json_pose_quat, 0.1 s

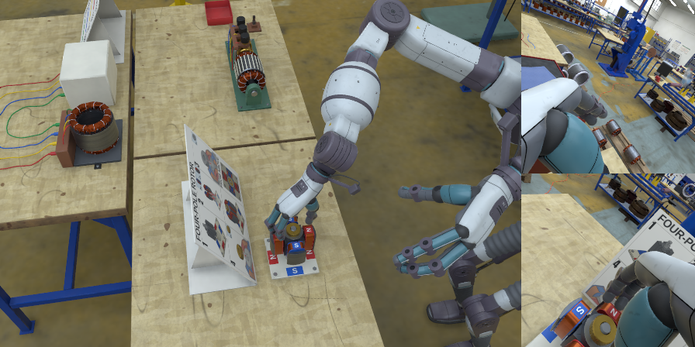R 798 29 164, -1 -1 -100, 94 35 -1, 72, tips 21 12 153, 34 104 155, 9 104 155. L 669 324 576, 81 -27 -52, -30 -95 3, 119, tips 21 14 152, 30 -130 154, 6 -130 154. Base. Camera 962 770 1267, -6 -65 -76, -100 10 0
{"right": {"position": [0.798, 0.029, 0.164], "rotation": [0.000, 0.571, 0.821, -0.007], "gripper": 0.072, "thumb": [0.021, 0.012, 0.153], "index": [0.034, 0.104, 0.155], "middle": [0.009, 0.104, 0.155]}, "left": {"position": [0.669, 0.324, 0.576], "rotation": [0.089, 0.863, -0.125, 0.482], "gripper": 0.119, "thumb": [0.021, 0.014, 0.152], "index": [0.030, -0.130, 0.154], "middle": [0.006, -0.130, 0.154]}, "base": [0.000, 0.000, 0.000]}

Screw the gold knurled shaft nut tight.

{"right": {"position": [0.793, 0.024, 0.206], "rotation": [0.001, 0.571, 0.821, 0.009], "gripper": 0.071, "index": [0.034, 0.104, 0.154], "middle": [0.009, 0.103, 0.154]}, "left": {"position": [0.668, 0.324, 0.576]}}
